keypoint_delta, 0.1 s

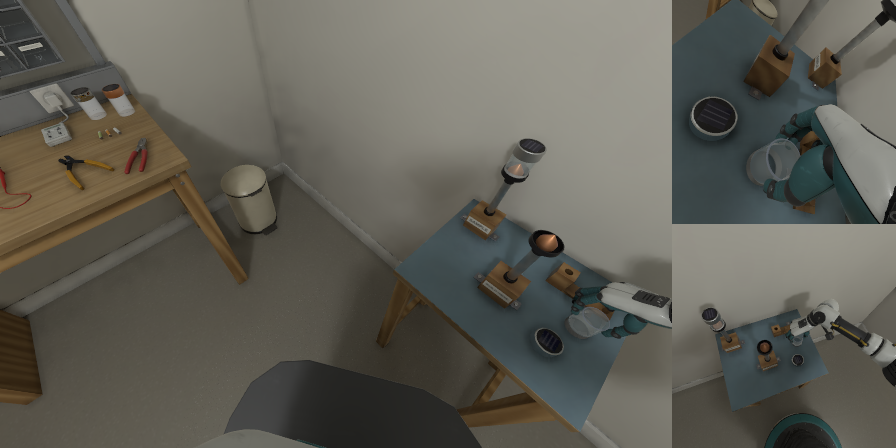R 556 616 207, 0 100 0, -54 0 84, 46, tips 15 14 125, 24 75 126, 6 75 126, -10 40 66, -21 39 60. Base. Camera 1411, -1 79 61, 100 2 0

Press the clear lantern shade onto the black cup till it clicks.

R500500500491501514510501485t504542486i498484495m499484493r500500497l500500497 B500500500
